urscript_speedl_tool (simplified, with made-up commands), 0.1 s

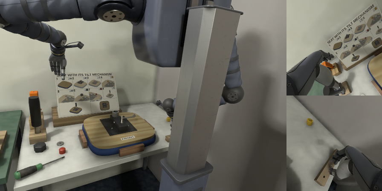R 241 529 961, 0 100 -1, 79 0 61, 17, tips 15 31 124, 24 63 126, 6 63 126, -10 41 66, -21 39 60. L -421 233 940, 0 100 0, 47 0 -88, 96, tips 15 12 123, 21 -106 124, 4 -106 125, -13 -107 122, -28 -104 102. Base. Camera 589, 3 31 95, 100 -8 0

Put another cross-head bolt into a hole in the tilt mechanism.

right: speedl(in_tool([0.000, -0.001, 0.039, 0.00, 0.00, 0.00]), a=5)
right: rq_move(211)
right: set_thumb([0.000, 0.000, 0.000])
right: set_index([0.000, 0.000, 0.000])
right: set_middle([0.000, 0.000, 0.000])
right: set_ring([0.000, 0.000, 0.000])
right: set_little([0.000, 0.000, 0.000])
left: speedl(in_tool([0.000, 0.000, 0.000, 0.00, 0.00, 0.00]), a=5)
left: rq_move(0)
left: set_thumb([0.000, 0.000, 0.000])
left: set_index([0.000, 0.000, 0.000])
left: set_middle([0.000, 0.000, 0.000])
left: set_ring([0.000, 0.000, 0.000])
left: set_little([0.000, 0.000, 0.000])
set_base([0.000, 0.000, 0.00])
